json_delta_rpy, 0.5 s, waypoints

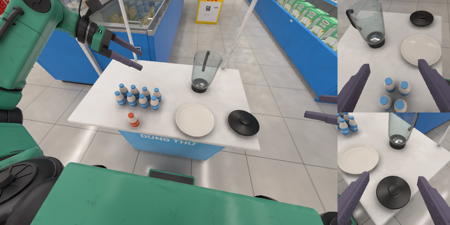R 366 -365 276, 60 56 -58, 71 -71 5, 80. L 485 182 286, 24 -76 -60, -96 -29 -1, 80. Camera 121 11 525, 54 9 -84, 16 -99 0

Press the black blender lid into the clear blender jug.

{"right": {"position": {"x": 54.3, "y": 28.9, "z": -184.1}, "rotation": {"roll": -1.2, "pitch": 4.9, "yaw": -15.9}}, "left": {"position": {"x": 0.1, "y": -0.2, "z": 0.0}, "rotation": {"roll": 0.0, "pitch": -0.1, "yaw": 0.0}}}
